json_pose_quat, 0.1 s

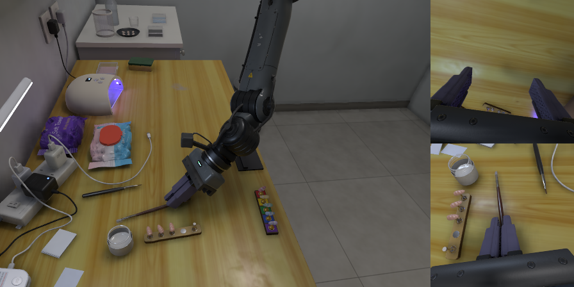R 504 -231 18, 70 20 -68, 27 -96 0, 7. L 434 167 116, 12 0 -99, 0 100 0, 94. Base. Camera 512 207 540, -16 -76 -63, -99 16 7
{"right": {"position": [0.504, -0.231, 0.018], "rotation": [0.055, -0.908, -0.126, -0.395], "gripper": 0.007}, "left": {"position": [0.434, 0.167, 0.116], "rotation": [0.060, 0.000, 0.998, 0.001], "gripper": 0.094}, "base": [0.000, 0.000, 0.000]}

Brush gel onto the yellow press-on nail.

{"right": {"position": [0.504, -0.231, 0.023], "rotation": [0.053, -0.909, -0.126, -0.394], "gripper": 0.000}}
